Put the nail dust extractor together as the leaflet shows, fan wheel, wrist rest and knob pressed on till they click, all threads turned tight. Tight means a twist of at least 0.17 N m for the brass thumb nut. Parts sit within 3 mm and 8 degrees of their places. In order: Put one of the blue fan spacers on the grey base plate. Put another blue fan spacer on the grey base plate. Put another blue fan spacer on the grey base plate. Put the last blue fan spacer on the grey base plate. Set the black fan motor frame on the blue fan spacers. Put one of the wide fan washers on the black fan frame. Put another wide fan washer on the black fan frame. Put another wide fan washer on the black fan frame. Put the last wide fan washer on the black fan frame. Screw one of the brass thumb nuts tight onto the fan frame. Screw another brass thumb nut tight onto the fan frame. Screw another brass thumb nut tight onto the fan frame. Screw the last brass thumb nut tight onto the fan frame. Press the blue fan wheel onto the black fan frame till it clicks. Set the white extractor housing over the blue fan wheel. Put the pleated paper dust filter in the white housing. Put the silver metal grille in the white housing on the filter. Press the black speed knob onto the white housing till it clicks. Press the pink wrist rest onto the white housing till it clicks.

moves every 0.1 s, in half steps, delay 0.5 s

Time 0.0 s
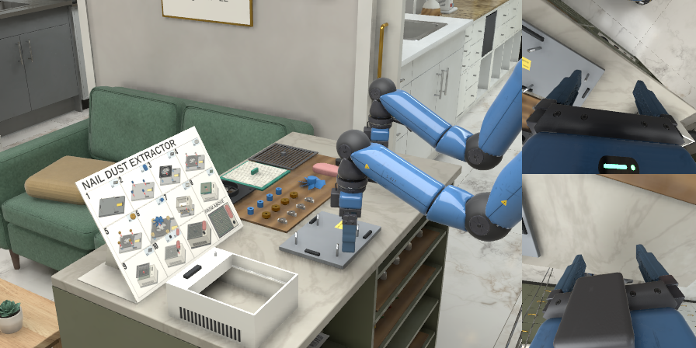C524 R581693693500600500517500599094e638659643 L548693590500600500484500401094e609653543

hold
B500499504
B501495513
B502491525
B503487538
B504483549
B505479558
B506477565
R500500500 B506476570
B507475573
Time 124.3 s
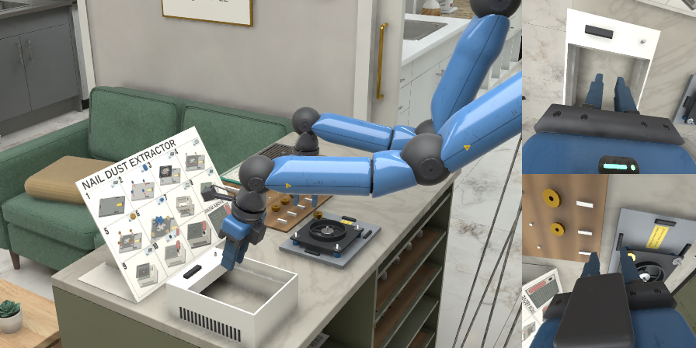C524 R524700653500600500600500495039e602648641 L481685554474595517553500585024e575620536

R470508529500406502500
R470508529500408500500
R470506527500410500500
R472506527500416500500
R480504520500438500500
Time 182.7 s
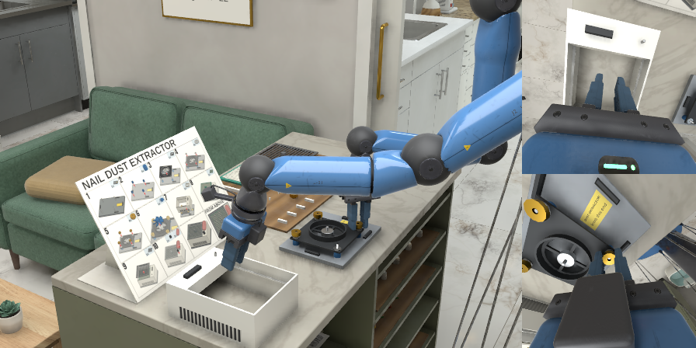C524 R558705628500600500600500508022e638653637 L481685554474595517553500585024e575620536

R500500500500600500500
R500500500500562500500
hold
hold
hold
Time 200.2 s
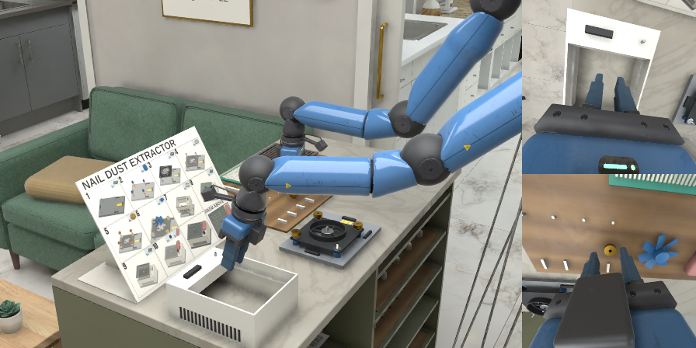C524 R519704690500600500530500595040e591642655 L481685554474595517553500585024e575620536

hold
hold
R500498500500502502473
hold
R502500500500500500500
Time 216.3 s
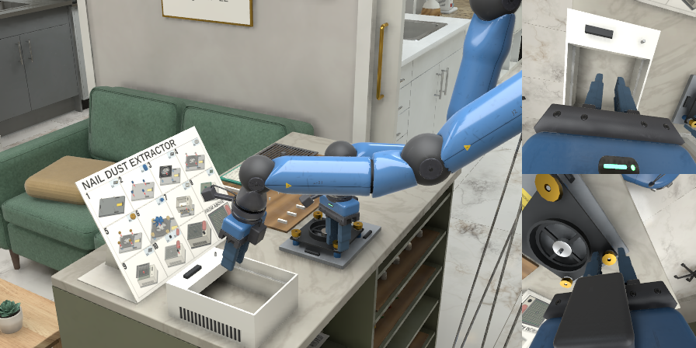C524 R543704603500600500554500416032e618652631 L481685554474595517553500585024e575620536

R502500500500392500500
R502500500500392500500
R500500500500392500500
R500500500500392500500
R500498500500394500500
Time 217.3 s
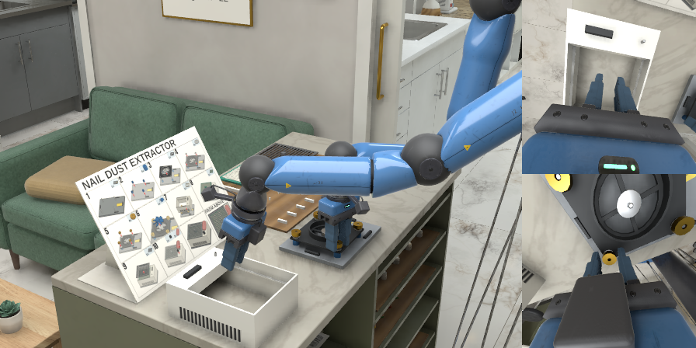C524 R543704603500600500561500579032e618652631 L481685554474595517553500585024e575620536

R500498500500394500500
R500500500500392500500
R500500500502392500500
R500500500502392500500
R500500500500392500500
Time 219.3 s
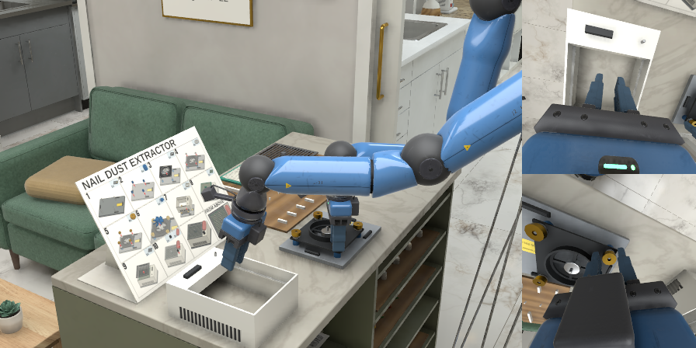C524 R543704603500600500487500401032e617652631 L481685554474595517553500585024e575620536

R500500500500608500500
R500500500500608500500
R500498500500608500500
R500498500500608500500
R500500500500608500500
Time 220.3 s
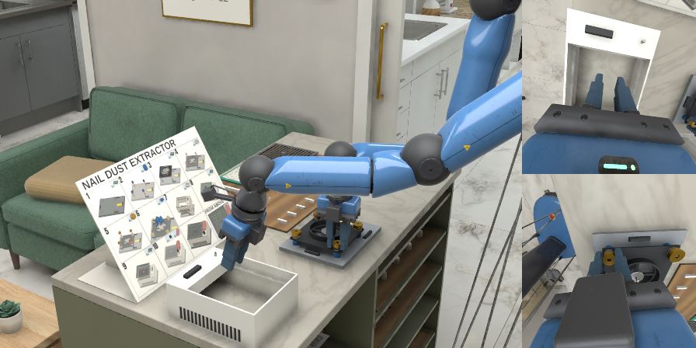C524 R543704603500600500420500559022e617652631 L481685554474595517553500585024e575620536

R502500500500608500500
R502500500500608500500
R502500500500608500500
R502500500500608500500
R502498500500608500500
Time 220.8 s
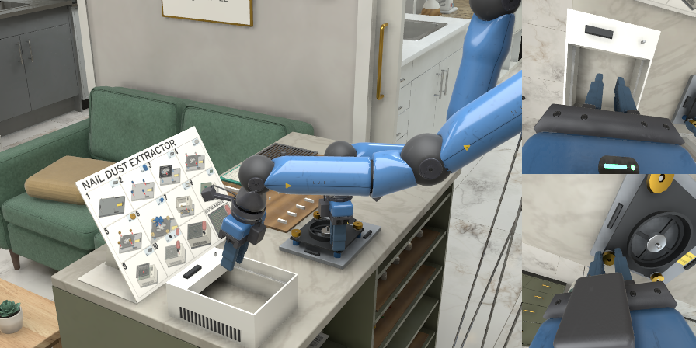C524 R543705603500600500511500599022e618652631 L481685554474595517553500585024e575620536

R502498500500608500500
R502500500500608500500
R500500500500608500500
R500500500500606500510
R500500500500606500500
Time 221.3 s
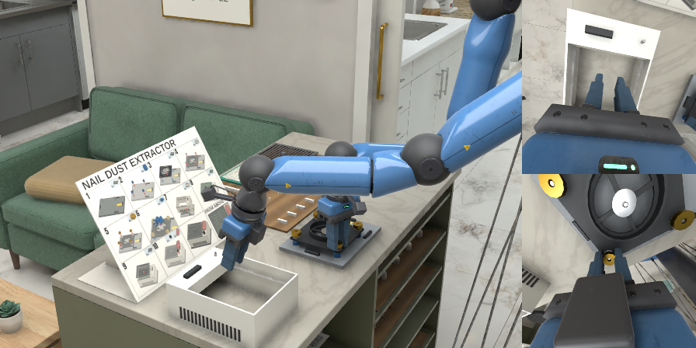C524 R543705604500600500591500541022e618652631 L481685554474595517553500585024e575620536

R500498500500600500500
R500498500500562500500
R500498500500522500500
hold
hold
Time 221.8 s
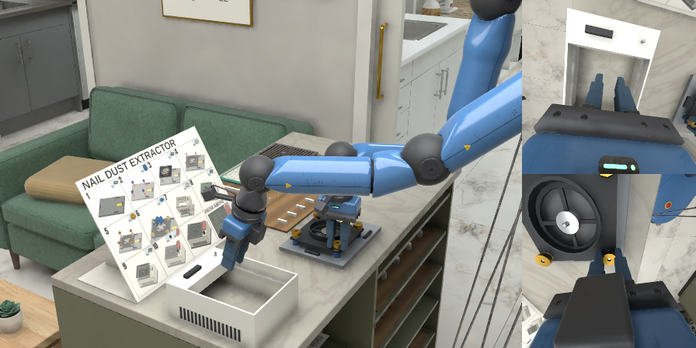C524 R543705604500600500582500442022e618652631 L481685554474595517553500585024e575620536

hold
hold
R500500500500452500500
R500500500500406500500
R502500500500394500500
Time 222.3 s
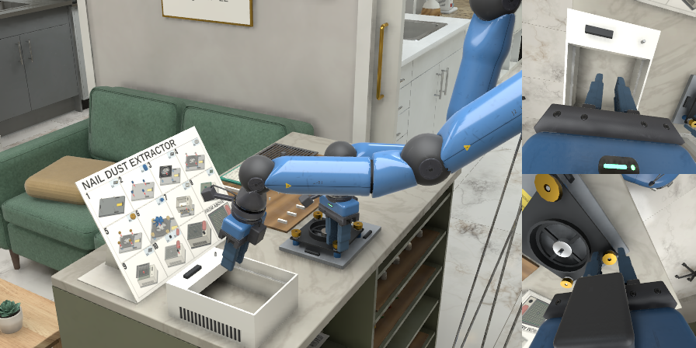C524 R543704604500600500554500416032e618652631 L481685554474595517553500585024e575620536

R502500500500394500500
R500500500500392500500
R500500500500392500500
R500498500500392500500
R500498500500392500500
R500500500500392500500
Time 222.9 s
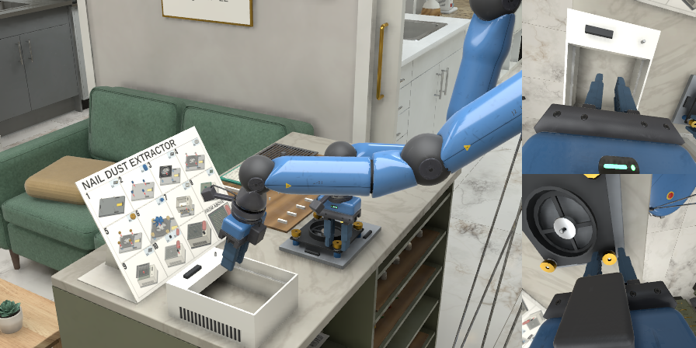C524 R543705604500600500594500467032e618652631 L481685554474595517553500585024e575620536

R500500500500392500500
R502500500500392498500
R502500500500392498500
R500498500500392500500
R500498500500394500500
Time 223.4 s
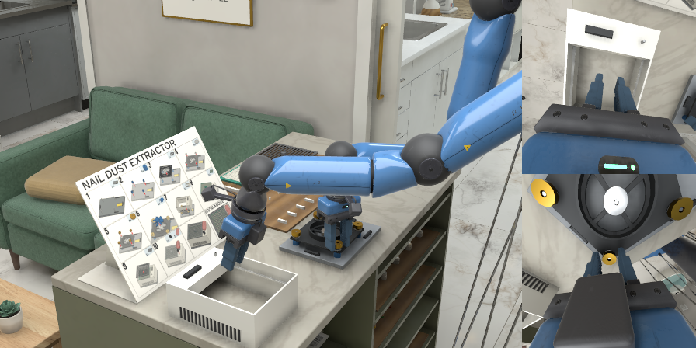C524 R543704603500600500576500565032e618652631 L481685554474595517553500585024e575620536

R500500500500392500500
R500500500500392500500
R500500500500392500500
R500500500500392500500
R500498500500392500500
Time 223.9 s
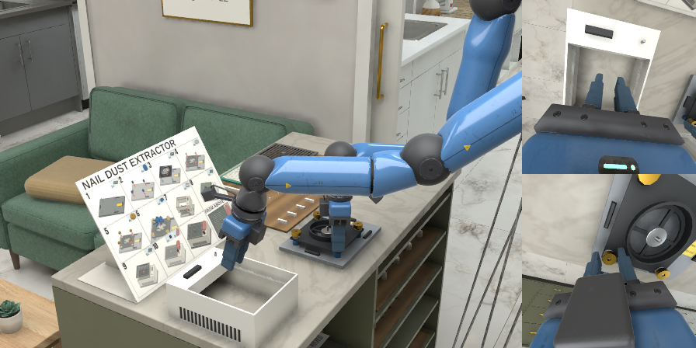C524 R543704603500600500482500598032e617652631 L481685554474595517553500585024e575620536

R502498500500392500500
R502500500500394500500
R500500500500392500500
R500500500500392500500
R500500500500392500500
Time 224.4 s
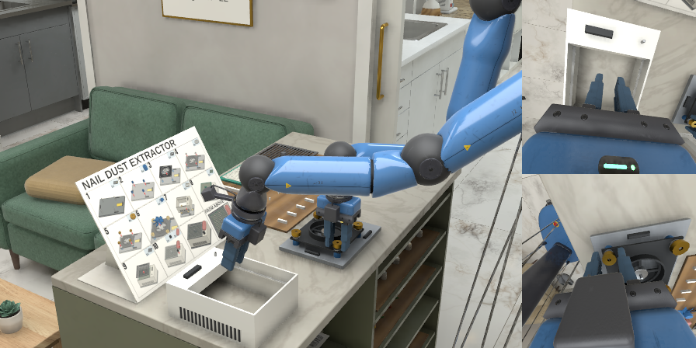C524 R543705603500600500406500534032e617652631 L481685554474595517553500585024e575620536

R500500500500392500500
R500498500498392500480
R502498500498392500500
R502500500500408500500
R500500500500486500500
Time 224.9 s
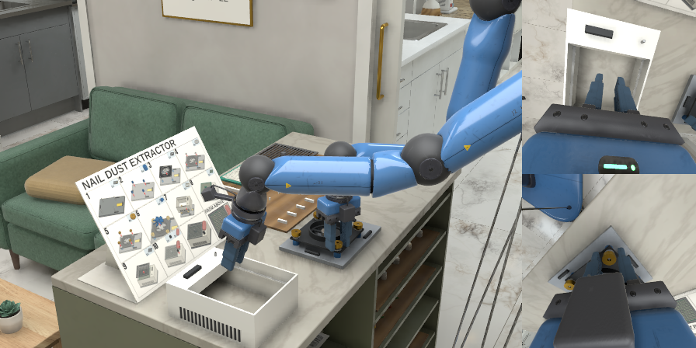C524 R543705603500600500423500436032e617652631 L481685554474595517553500585024e575620536

R500500500500568500500
R500500500500600500500
R500498500500606500500
R500498500500608500500
R500500500500608500500
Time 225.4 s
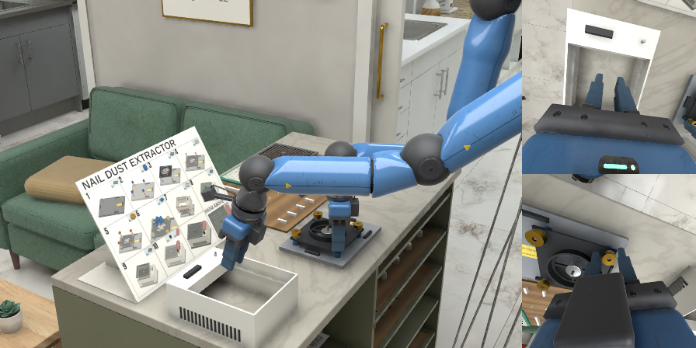C524 R543705603500600500501500400025e617652631 L481685554474595517553500585024e575620536

R500500500500608500500
R500500500500608500500
R500500500500608500500
R500498500500608500500
R500498500500608500500
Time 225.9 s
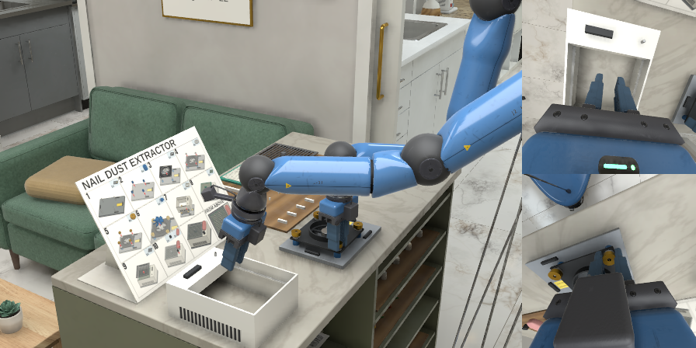C524 R543705603500600500418500442022e618652631 L481685554474595517553500585024e575620536

R500500500500608500500
R500500500500608500500
R500500500500608500500
R502500500500608500500
R502498500500608500500
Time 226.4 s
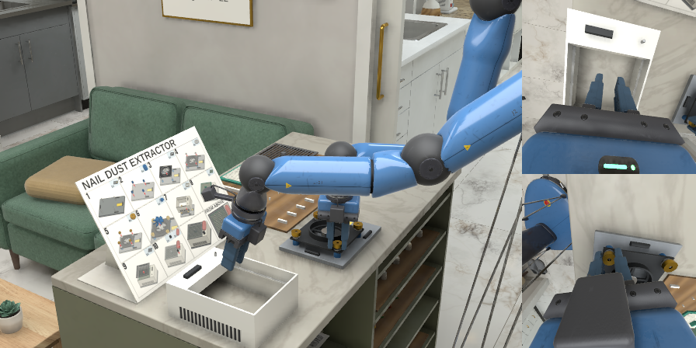C524 R543705603500600500409500541022e618652631 L481685554474595517553500585024e575620536

R502498500500608500500
R502500500500608500500
R500500500500608500500
R500500500500606500500
R500500500500608500500
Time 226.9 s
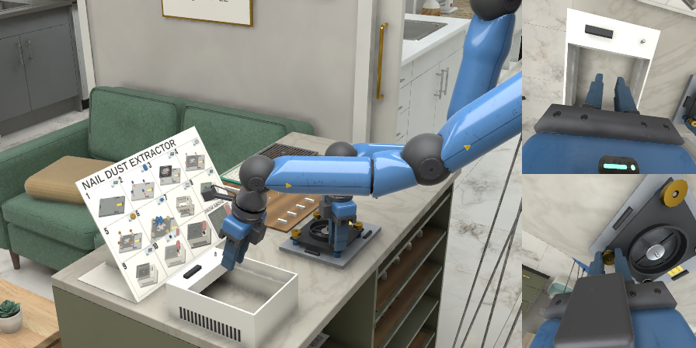C524 R543705603500600500490500599022e618652631 L481685554474595517553500585024e575620536

R500498500500608500500
R500498500500608500500
R500500500500608500500
R500500500500608500500
R500500500500608500510
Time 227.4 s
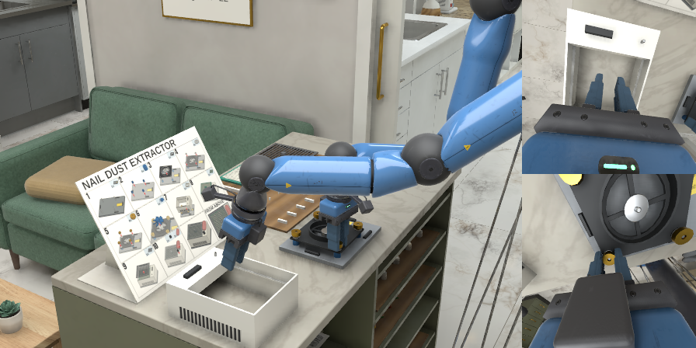C524 R543705604500600500581500559022e618652631 L481685554474595517553500585024e575620536

R500500500500608500500
R500498500500600500500
R500498500500562500500
R502500500500522500500
hold
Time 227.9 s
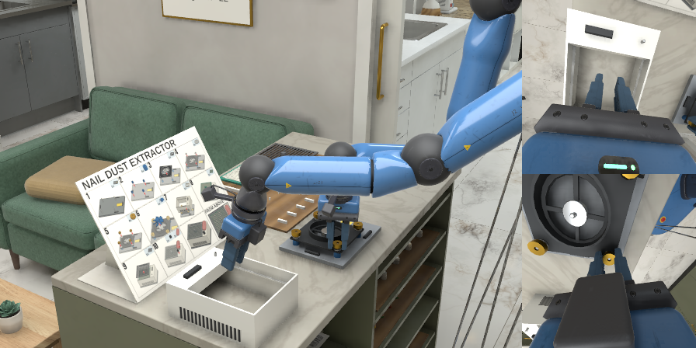C524 R543705604500600500592500460022e617652631 L481685554474595517553500585024e575620536

hold
hold
hold
R500500500500456500500
R500500500500412500500
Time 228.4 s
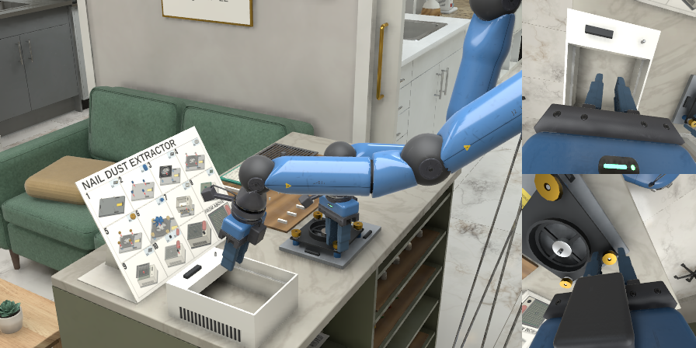C524 R543705604500600500553500416032e618652631 L481685554474595517553500585024e575620536

R500498500500400500500
R500498500500398500500
R500500500500398500500
R500500500500398500500
R500500500500398500500
R500500500498398500500
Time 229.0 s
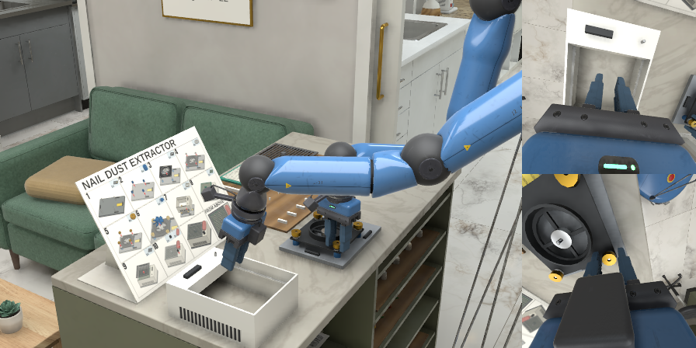C524 R543705603500600500584500446032e617652631 L481685554474595517553500585024e575620536

R502500500500398500500
R502498500500400500500
R500498500500400500500
R500500500500398500500
R500500500500398500500
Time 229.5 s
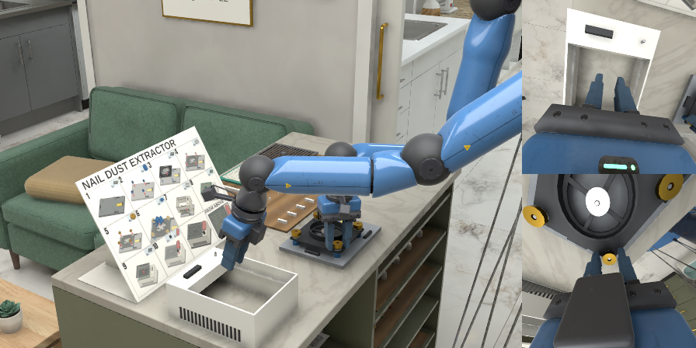C524 R543705603500600500591500540032e618652631 L481685554474595517553500585024e575620536

R500498500500398500500
R500498500500398500500
R500500500500398500500
R500500500500398500500
R500500500500398500500
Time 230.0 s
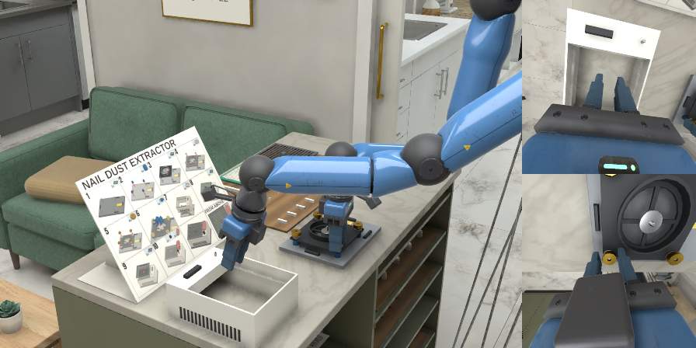C524 R543705603500600500517500599032e618652631 L481685554474595517553500585024e575620536

R502500500500400500500
R502500500500400500500
R500498500500398500500
R500498500500398500500
R500500500500398500500
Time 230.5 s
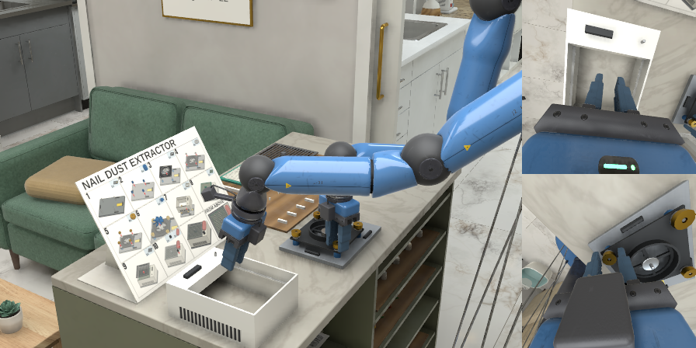C524 R543705603500600500427500569032e617652631 L481685554474595517553500585024e575620536

R500500500500398502500
R500500500500398502500
R502500500500398500480
R502498500500398500500
R500498500500414500500
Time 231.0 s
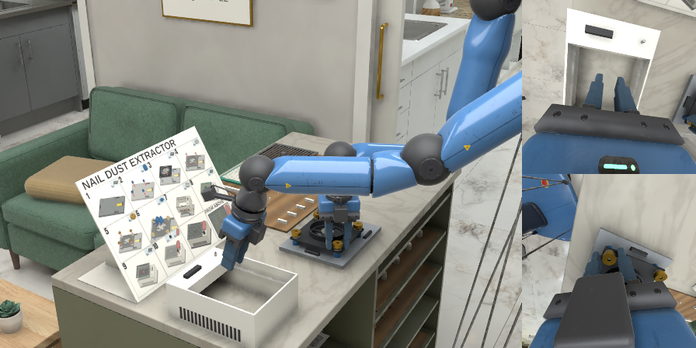C524 R543705603501600500403500478032e617652631 L481685554474595517553500585024e575620536

R500500500500490500500
R500500500500568500500
R500500500500600500500
R500500500500606500500
R500500500500608500500
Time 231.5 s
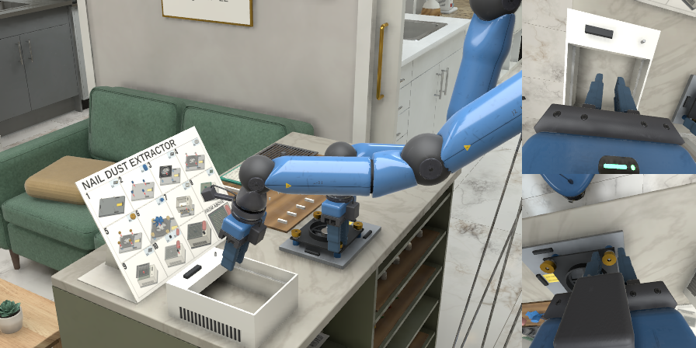C524 R543705603500600500464500407032e618652631 L481685554474595517553500585024e575620536

R500500500500608500500
R500500500500608500500
R500500500500608500500
R500500500500608500500
R500500500500608500500
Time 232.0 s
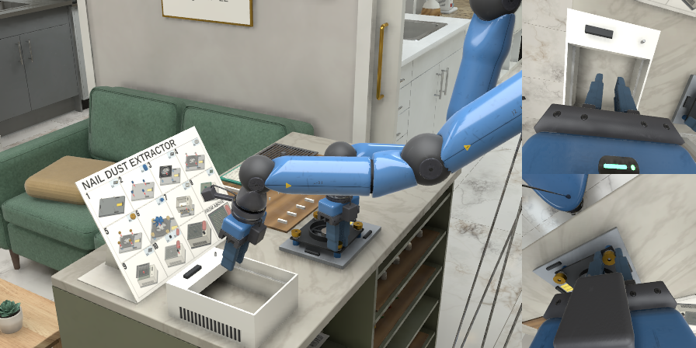C524 R543705603500600500413500451024e617652631 L481685554474595517553500585024e575620536

R500500500500606500500
R502500500500606500500
R502500500500608500500
R502500500500608500500
R502500500500608500500
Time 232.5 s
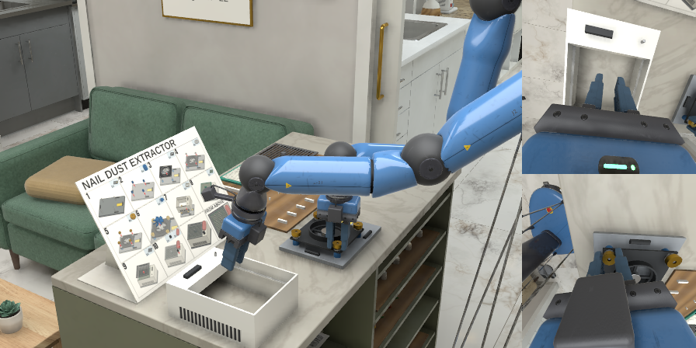C524 R543705603500600500414500551024e617652631 L481685554474595517553500585024e575620536

R502500500500606500500
R502500500500606500500
R502500500500608500500
R502500500500608500500
R500500500500608500500
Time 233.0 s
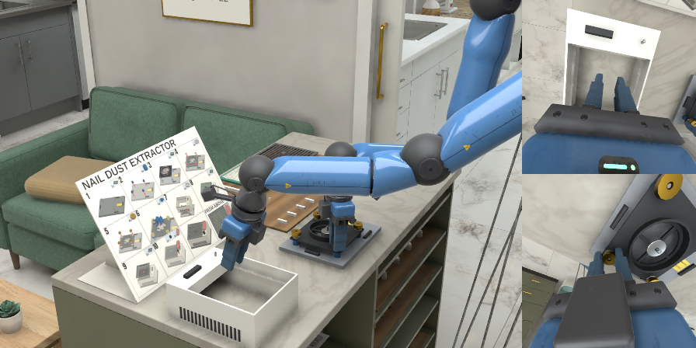C524 R543705603500600500500500600024e618652631 L481685554474595517553500585024e575620536

R500500500500608500500
R500500500500608500500
R500500500500608500500
R500500500500600500500
R500498500500562500500
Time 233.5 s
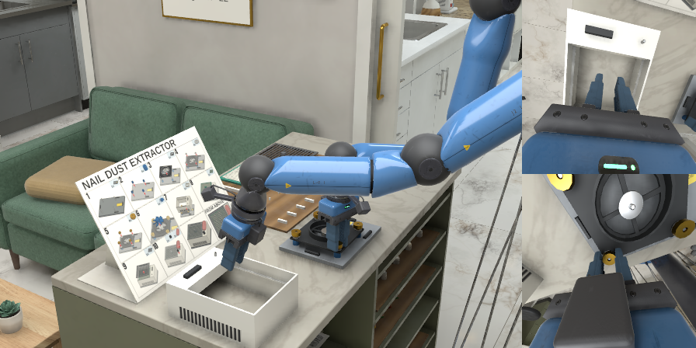C524 R543705604500600500586500551024e618652631 L481685554474595517553500585024e575620536

hold
hold
hold
hold
hold
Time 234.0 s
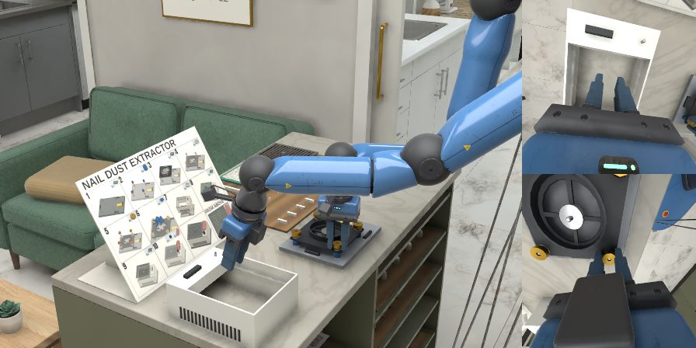C524 R543705603500600500591500459023e618652631 L481685554474595517553500585024e575620536

hold
hold
hold
R500496500500530500500
R500496500500554500500
R500496500500542500500
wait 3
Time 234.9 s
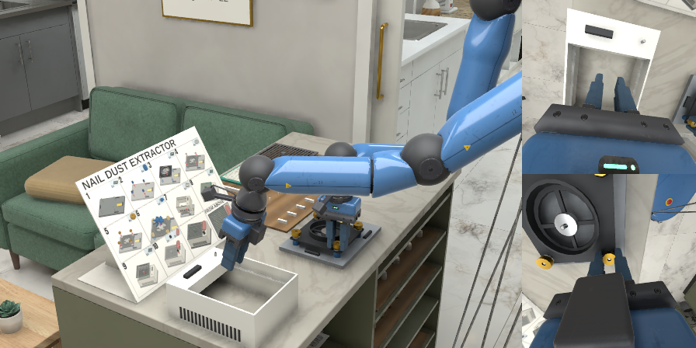C524 R543705603500600500585500448022e618652631 L481685554474595517553500585024e575620536

hold
R500498500500532500500
R500498500500556500500
R500498500500540500500
hold
hold
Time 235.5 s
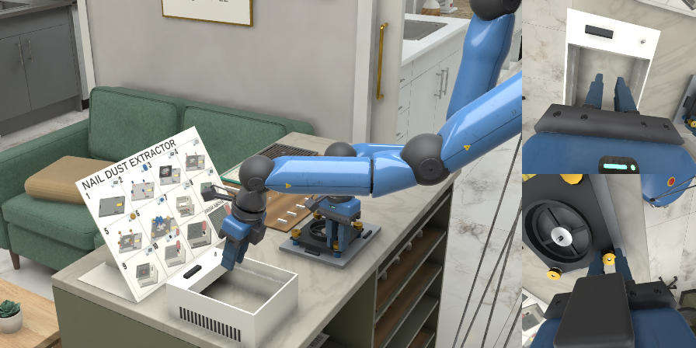C524 R543705603500600500575500434023e617652631 L481685554474595517553500585024e575620536

hold
hold
R500498502500502502510
R500498502500502500508
R500498500500500500500
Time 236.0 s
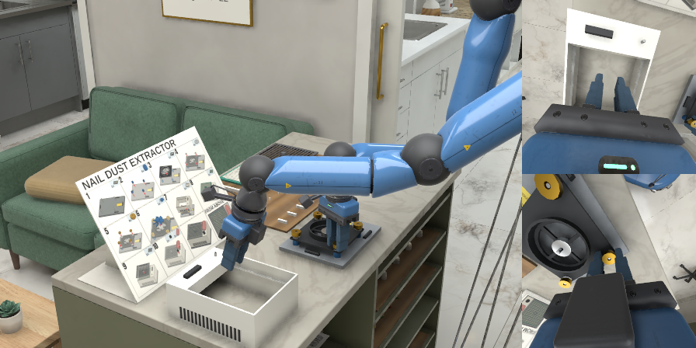C524 R543705603500600500555500417024e617652631 L481685554474595517553500585024e575620536

hold
hold
hold
hold
hold
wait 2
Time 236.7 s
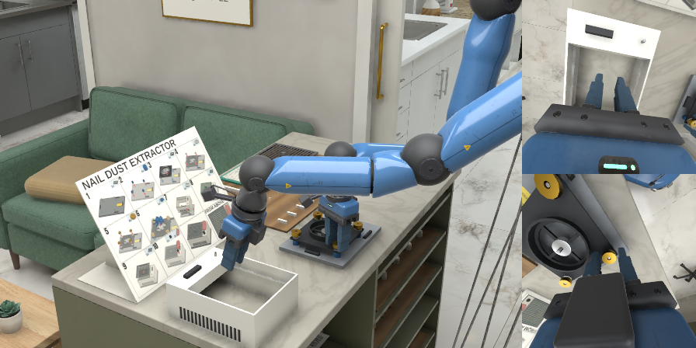C524 R542705603500600500555500416032e617652631 L481685554474595517553500585024e575620536

R502500500
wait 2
R500500500
hold
R500498500
R500486500
R501474506500498500512
R498470528500490500500
R497472554500480500500
R495484581500474500500
R492494597500470500500
